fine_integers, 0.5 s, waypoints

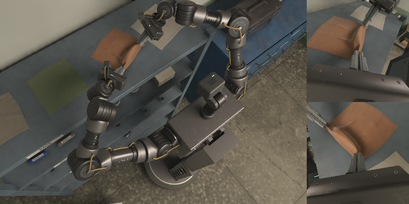R 491 70 28, 10 56 -82, 98 -19 0, 2. L 422 225 28, 41 -73 -55, -87 -49 0, 2. Camera -33 485 1009, 24 -27 -93, -61 -79 7
49075,6973,2800,-20615,-17042,-6462,185,42208,22477,2787,20735,-12208,11254,246

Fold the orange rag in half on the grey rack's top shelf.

43363,6420,12949,-20714,-17073,-6532,286,36427,22168,12873,19772,-11607,12279,425
